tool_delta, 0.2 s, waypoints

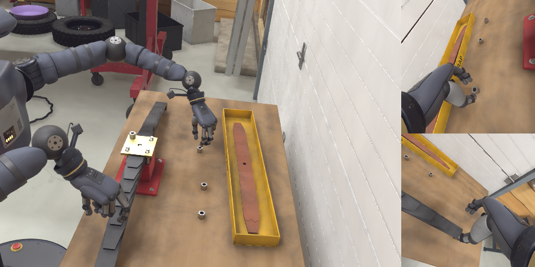R -168 692 716, 0 100 0, 99 0 -10, 61, tips 15 9 125, 24 85 126, 6 85 126, -10 40 66, -22 39 60. L 68 835 1282, -1 100 0, -59 -1 81, 32, tips 16 -23 124, 24 -71 126, 6 -71 125, -10 -40 66, -21 -39 59. Base. Camera 892, 5 53 85, 100 -8 0

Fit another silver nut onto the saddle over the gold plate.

R500500500t500500500i500499500m500500500l501500499 L498498511501499493501t500500500i500500500m500499500r500500500l500500500 B500500500
